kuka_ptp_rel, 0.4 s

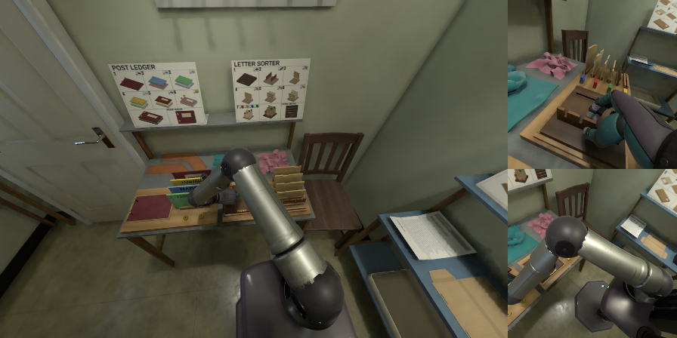R joints -29 70 23 79 106 -78 4, 541 223 75, 43 -11 -90, 3 -99 13, 17, tips 15 31 125, 24 62 126, 6 62 126, -10 41 65, -22 39 59. Torso joints 743. Base. Camera 21 149 867, 66 -6 -75, -9 -100 0

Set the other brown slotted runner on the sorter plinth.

PTP_REL {A1 0.70, A2 -3.39, A3 0.82, A4 2.00, A5 0.85, A6 -1.03, A7 -1.15}
GRIP(17.0)
SET_thumb({thumb_x 0.0, thumb_y 0.7, thumb_z -1.1})
